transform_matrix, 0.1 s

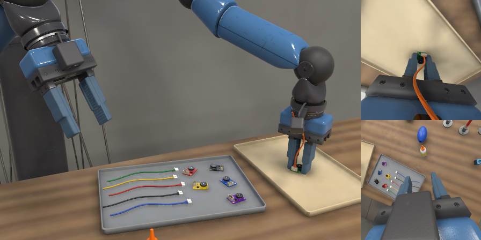R 514 -138 205, 56 10 -82, 14 -99 -3, 50. L 632 292 16, 0 1 -100, -98 -17 0, 21. Base. Camera 1019 -392 455, -69 60 -41, 66 75 1
right matrix: 0.814 0.141 0.563 0.514 0.101 -0.990 0.103 -0.138 0.572 -0.027 -0.820 0.205; gripper: 0.050
left matrix: 0.175 -0.985 -0.003 0.632 -0.985 -0.175 0.013 0.292 -0.013 0.000 -1.000 0.016; gripper: 0.021
base: 0.000 0.000 0.000

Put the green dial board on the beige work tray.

left matrix: 0.174 -0.985 -0.004 0.631 -0.985 -0.174 0.012 0.291 -0.013 0.002 -1.000 0.015; gripper: 0.034
